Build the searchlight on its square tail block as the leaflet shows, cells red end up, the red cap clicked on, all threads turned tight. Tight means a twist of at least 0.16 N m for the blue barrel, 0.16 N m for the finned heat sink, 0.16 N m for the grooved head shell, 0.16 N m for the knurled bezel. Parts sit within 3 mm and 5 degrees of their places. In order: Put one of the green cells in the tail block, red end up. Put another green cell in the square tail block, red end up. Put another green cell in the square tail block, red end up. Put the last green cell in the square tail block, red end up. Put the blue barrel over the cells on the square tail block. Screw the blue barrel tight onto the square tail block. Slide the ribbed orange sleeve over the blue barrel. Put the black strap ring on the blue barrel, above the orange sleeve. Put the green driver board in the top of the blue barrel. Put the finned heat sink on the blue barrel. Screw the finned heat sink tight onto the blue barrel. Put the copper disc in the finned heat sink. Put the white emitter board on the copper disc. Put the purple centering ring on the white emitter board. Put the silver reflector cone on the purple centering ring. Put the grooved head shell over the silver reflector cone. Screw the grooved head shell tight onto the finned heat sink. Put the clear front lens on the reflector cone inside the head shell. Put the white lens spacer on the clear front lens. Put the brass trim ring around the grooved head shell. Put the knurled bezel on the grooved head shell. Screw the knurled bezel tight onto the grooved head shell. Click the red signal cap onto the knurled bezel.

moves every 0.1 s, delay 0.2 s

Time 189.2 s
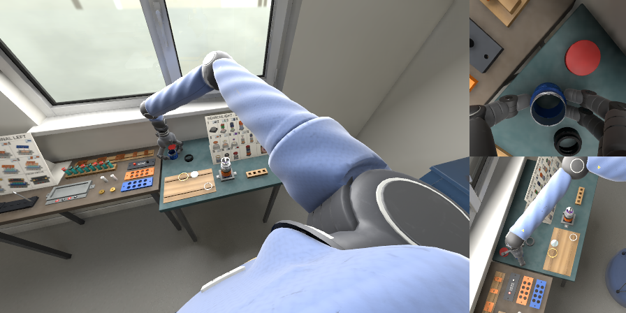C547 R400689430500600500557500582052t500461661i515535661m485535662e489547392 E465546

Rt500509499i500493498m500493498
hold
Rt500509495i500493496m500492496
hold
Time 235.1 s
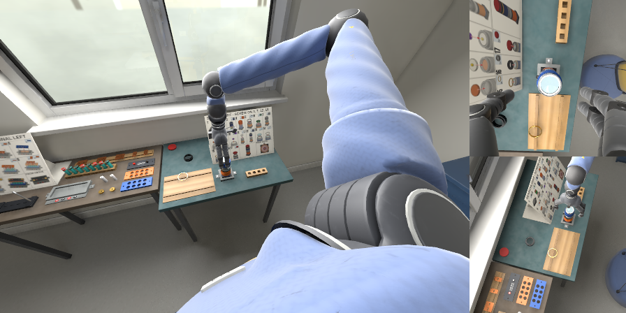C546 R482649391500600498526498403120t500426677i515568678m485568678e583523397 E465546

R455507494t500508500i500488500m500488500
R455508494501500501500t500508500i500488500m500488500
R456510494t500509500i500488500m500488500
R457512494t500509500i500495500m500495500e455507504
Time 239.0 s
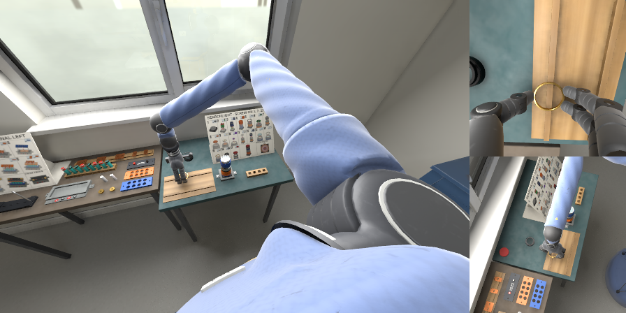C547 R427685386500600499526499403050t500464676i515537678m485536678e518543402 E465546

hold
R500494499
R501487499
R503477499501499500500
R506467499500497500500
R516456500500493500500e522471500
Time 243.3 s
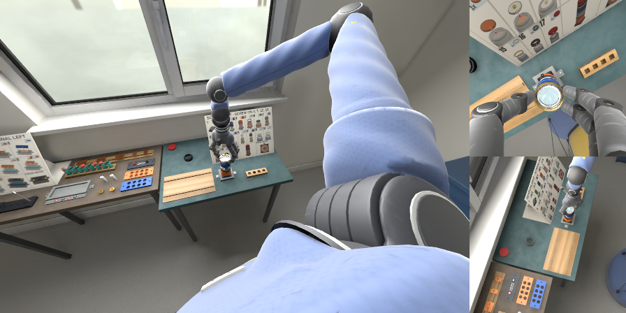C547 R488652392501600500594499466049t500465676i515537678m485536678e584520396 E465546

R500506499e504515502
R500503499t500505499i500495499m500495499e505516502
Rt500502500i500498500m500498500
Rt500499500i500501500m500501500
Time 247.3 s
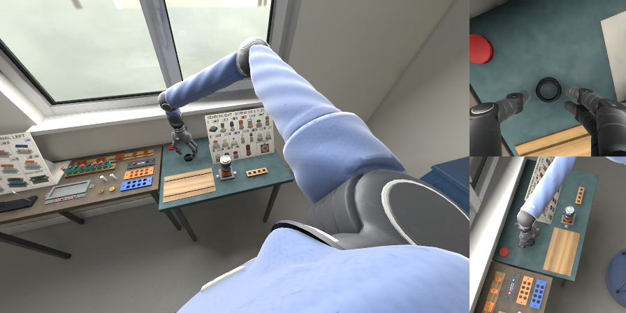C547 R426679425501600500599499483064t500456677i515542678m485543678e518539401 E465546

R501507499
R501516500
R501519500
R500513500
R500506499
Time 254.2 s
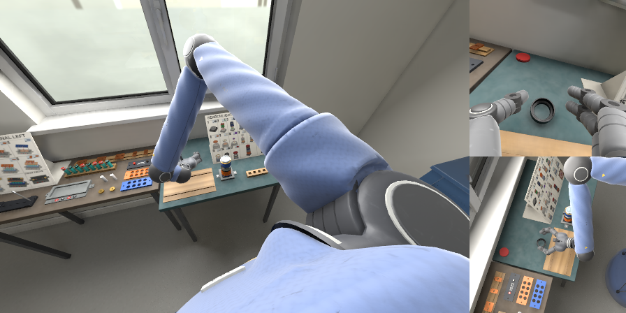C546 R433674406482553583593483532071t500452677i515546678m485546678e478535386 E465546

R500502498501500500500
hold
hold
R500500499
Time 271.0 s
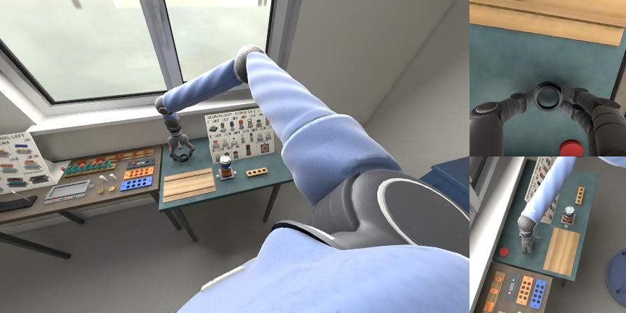C547 R422681421499600500406499465049t500463676i515534678m485534678e516543401 E465546

R538462483500455499500e533462498
R538471482500453498500e534476499
R538474482500453498500e537485500
R539479482499453499500e536484498
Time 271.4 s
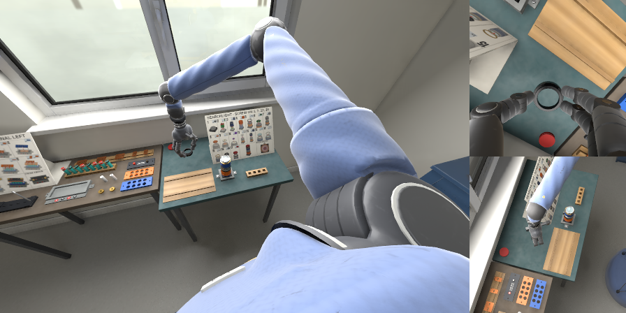C547 R434663416498600500437499423049t500463676i515534678m485534678e530526401 E465546

R538480483499453499500e536484497
R538483482500453499500e538495498
R538485482500453499500e540498498
R539486482500453498500e536493496
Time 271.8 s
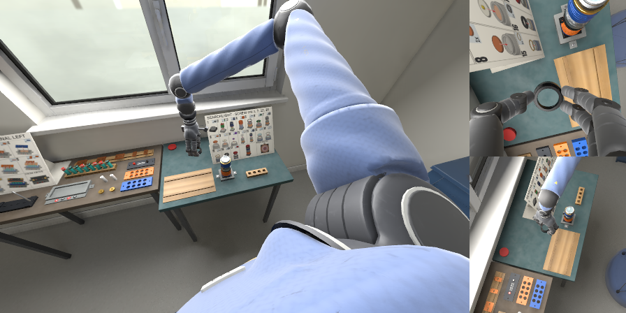C547 R450654408499600500500500400049t500463676i515534678m485534678e546518400 E465546

R538487482499453498500e536497496
R538489482499453499500e540506496
R539491482499454499500e540504494
R538491482500454499500e537498492
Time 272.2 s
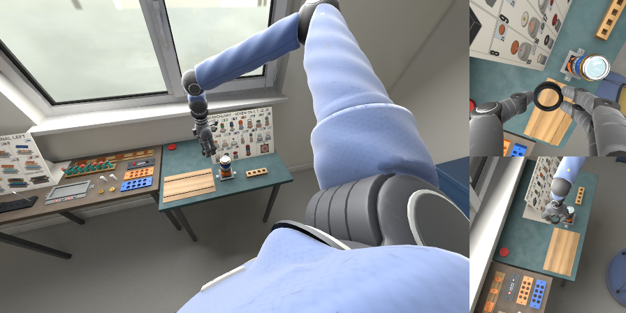C547 R466648401500600501564501423049t500463676i515534678m485534678e563515399 E465546

R536492483500455499500e533496491
R533496485499460498500e529498492
R526499488499468499500e523501493
R514503492500481499500
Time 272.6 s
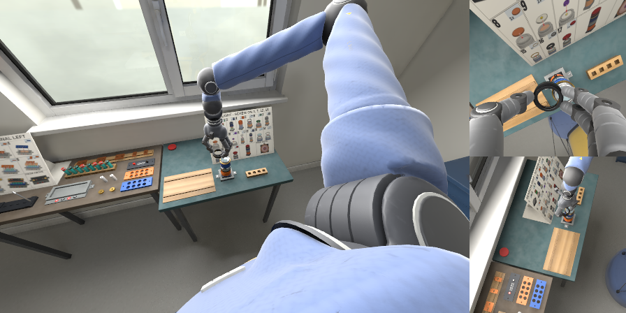C547 R481645394500600501598500479049t500463676i515534678m485534678e579515395 E465546

R504505496
R500505498
R500502499
R500500499
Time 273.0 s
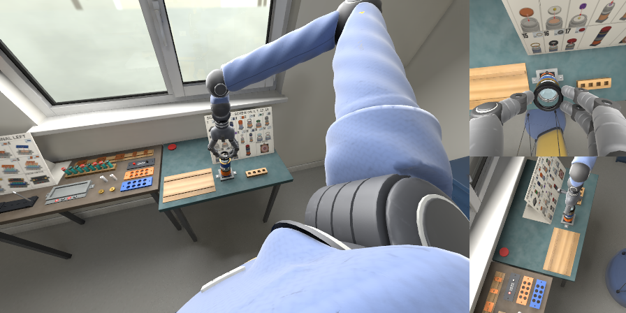C547 R488646391501600501600499510049t500463676i515534678m485534678e585515394 E465546

hold
hold
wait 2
R499504499499500500500
R499509499498500500500e504517504
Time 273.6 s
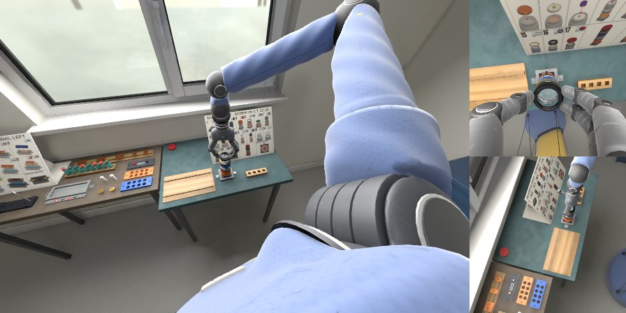C547 R489648391501600500600499509049t500463676i515534678m485534678e584515394 E465546

R500510499e505520504
R500507498e506517503
Re504511502
hold
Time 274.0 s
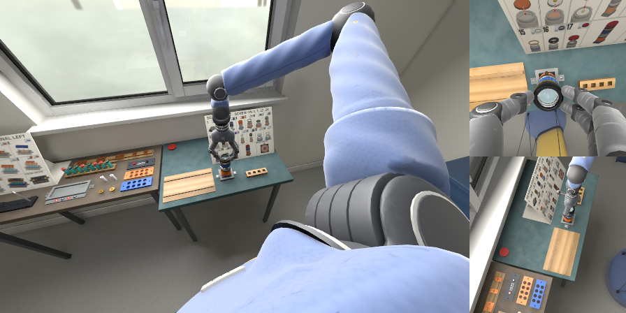C547 R489651391501600498600499509049t500463676i515534678m485534678e585520395 E465546

hold
hold
R500500499500513500500
R500500499500527500500
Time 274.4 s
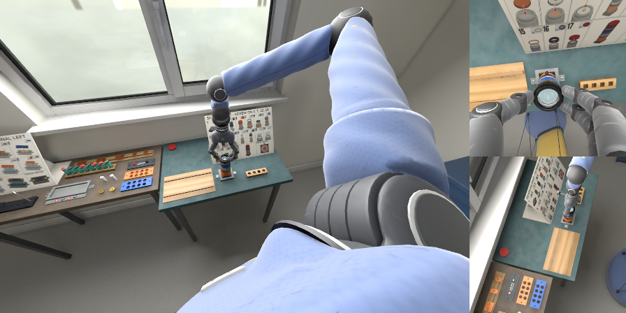C547 R488652391501600499600499509049t500463676i515534678m485534678e585522396 E465546

R500500499500539501500e506507499
R499499499500546501500
R499499499500549500500
R499500499500550500500e505508500
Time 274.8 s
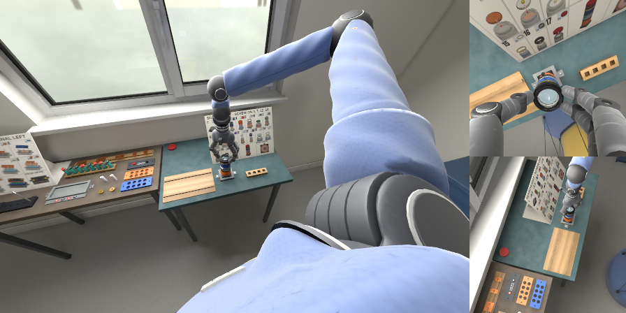C547 R489652392500600498595499468048t500463676i515534678m485534678e586524396 E465546

R499500499500550500500
R499499499500550500500
R499500499500550500500e505507500
R500500499501550500500
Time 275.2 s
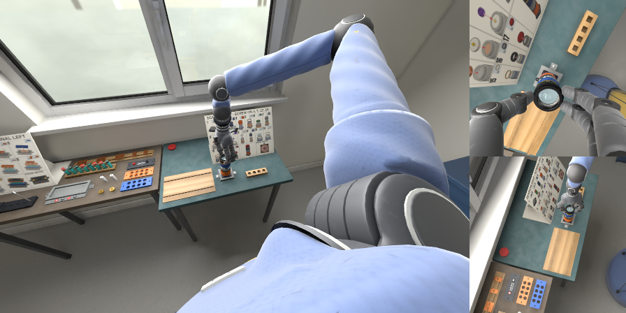C546 R488652392499600498551499414048t500463676i515534678m485534678e588526396 E465546

R500499499501550500500
R500500499500550500500e504508500
R500500499500550500500
R499500499501550500500e502503500
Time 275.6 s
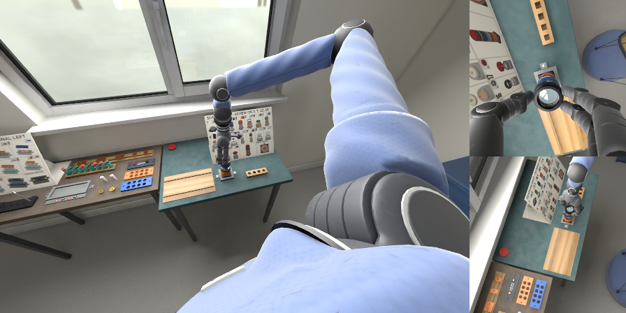C546 R489652392499600499482499402049t500463676i515534678m485534678e590529396 E465546

R499500499501551500500
R499499499500551500500
R500500499500550500500e502507501
R500500499500550500500
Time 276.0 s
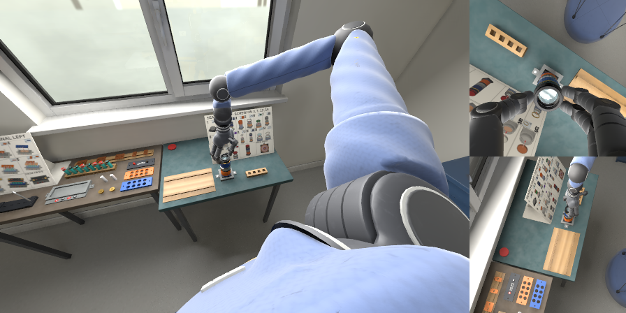C546 R489652392499600501421499438048t500463676i515534678m485534678e590530396 E465546

R500500498501550500500e500502500
R500500498501550500500
R499499499500550500500
R499500499500550500500e500507502
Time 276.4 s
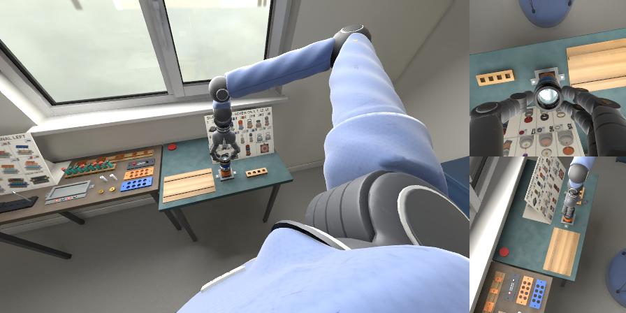C546 R489652392499600502400499505048t500463676i515534678m485534678e590531396 E465546

R500500499500550500500
R500499498500549500500e499500500
R500500498500541500500e496491499
R499499499500531500500t500510498i500492498m500492498e495488499
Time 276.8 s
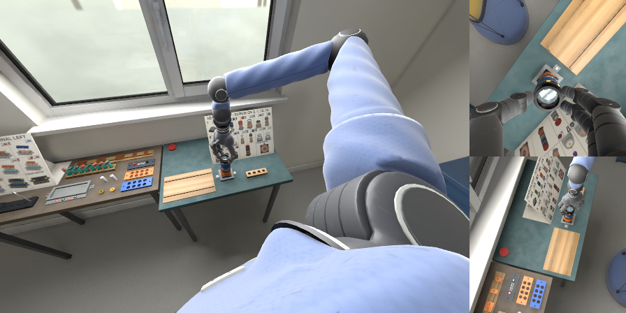C546 R489652392500600501428499570048t500463676i515534678m485534678e590534397 E465546

R500499499500517500500t500503499i500497499m500497499
R500499499500503500500t500499500i500501500m500501500
R500498499500487500500t500498500i500503500m500503500
R500498499500474500500t500498500i500504500m500504500
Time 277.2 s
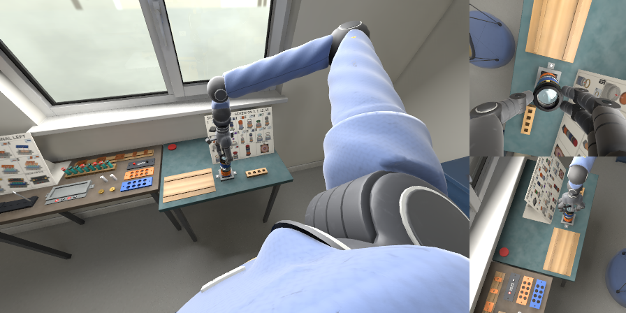C546 R489652392501600501458500591050t500462677i515534678m485534678e588529397 E465546

R500499499500463500500t500498500e502498499
R500499499500455500500
R500498499500451500500i500502500m500502500e502498499
R500499499500450500500m500501500
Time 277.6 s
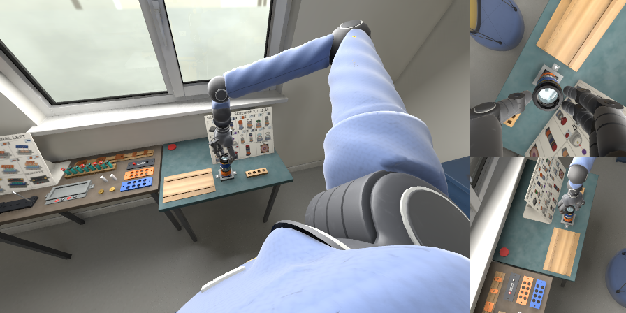C547 R489652392500600501425500566056t500459677i515538678m485538678e588529396 E465546

R500499499500451500500i500501500e502498499
R500499499500451500500
R499498499500451500500e501497499
R499498499500451500500
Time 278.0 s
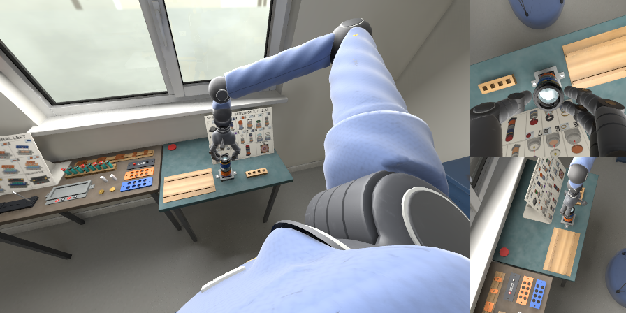C547 R489653392500600501400500500058t500459677i515540678m485539678e589528396 E465546

R499498499500451500500e500496499
R499499499500451500500
R499498499500451500500e499495499
R499498499500451500500
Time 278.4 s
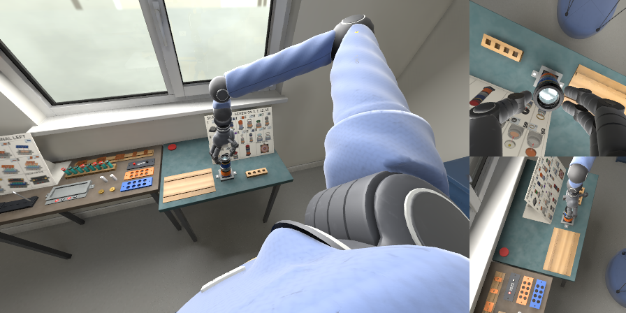C547 R489652392499600500424499435058t500459677i515540678m485539678e589526396 E465546

R499498499501451500500e499495499
R499499498501450500500
R499499498500451500500e498496500
R500499498500451500500
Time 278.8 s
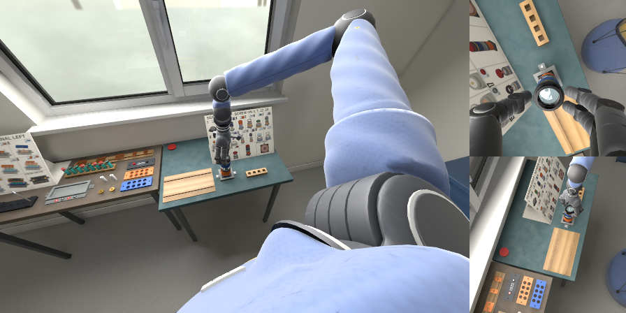C547 R489652392499600500486500401058t500459677i515540678m485539678e588523395 E465546

R500498498500451500500e498494499
R500499498500451500500
R499498498500451500500
R500499498501451500500e498498500
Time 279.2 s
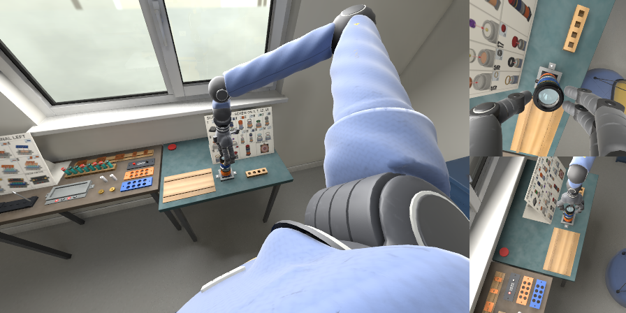C547 R488652391499600499554500416058t500459677i515540678m485539678e586521395 E465546

R500499498501451500500
R500498498500451500500e498494499
R500498498500451500500
R500498499500451500500e499495499
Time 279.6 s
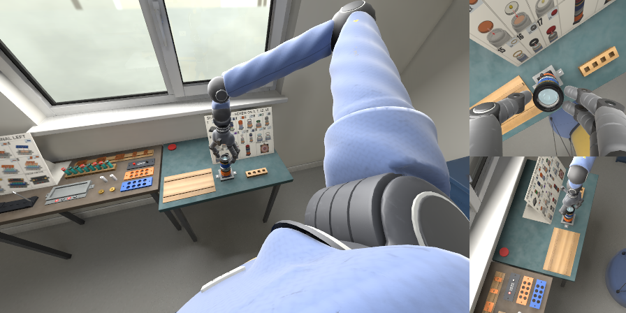C547 R489652391500600500596500472058t500459677i515540678m485539678e585519395 E465546

R501499499500451500500
R501499499500450500500t500501500i500499500e499495499
R500499498500456500500t500503500i500498500m500499500e503503500
R499498498500466500500t500506499i500496499m500496499e509519503
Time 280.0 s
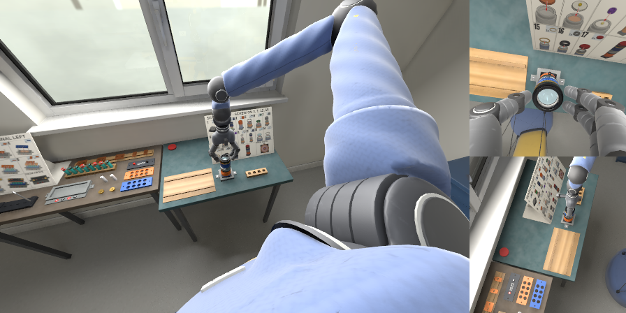C547 R489652391500600499591500542058t500459677i515539678m485539678e584516395 E465546

R500499499500479500500t500509498i500493499m500493499
R501500499t500512497i500490498m500490498e507511501
Rt500512498e504508501
Rt500513498i500491499m500491499
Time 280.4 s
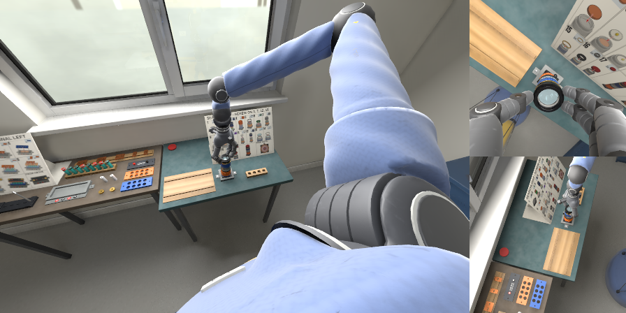C547 R489652391500600500565500576050t500463676i515536677m485536677e585520395 E465546

R500499499
Rt500512497
hold
R500499499500508500500
R500499499500520500500
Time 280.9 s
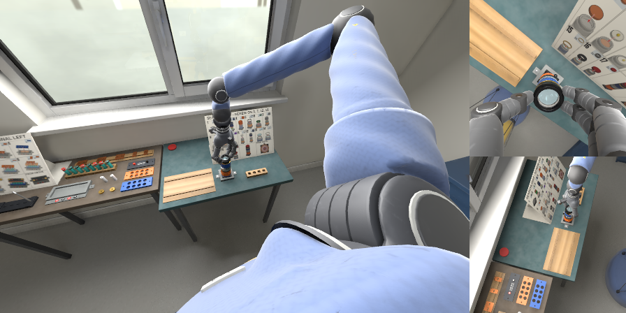C547 R489653391500600500565500576049t500464676i515535678m485535678e586521395 E465546

R500499499501533500500e503504500
R499500499501543500500
R499500499500548500500e502505500
R499499499500549500500
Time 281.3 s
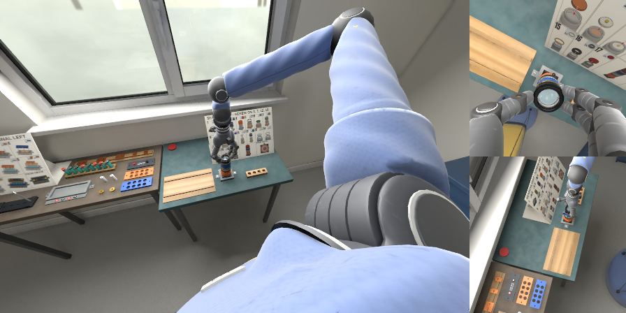C547 R489652391500600500583500556049t500464676i515535678m485535678e586522395 E465546

R500499499500549500500
R500500499500550500500e503508501
R499499499501549500500
R499499498501549500500
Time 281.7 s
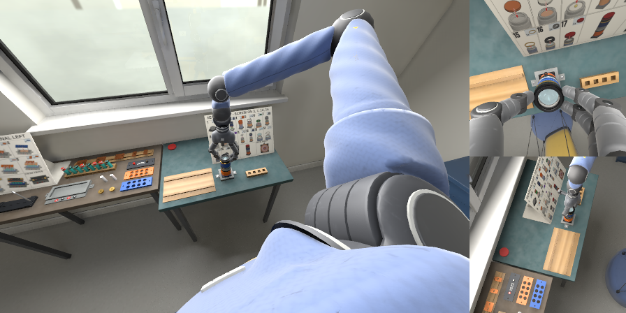C547 R489652391500600500599500490049t500464676i515535678m485535678e587524396 E465546

R499500498500549500500e503508501
R500499499500550500500
R500499499500549500500e502505500
R500499499500549500500
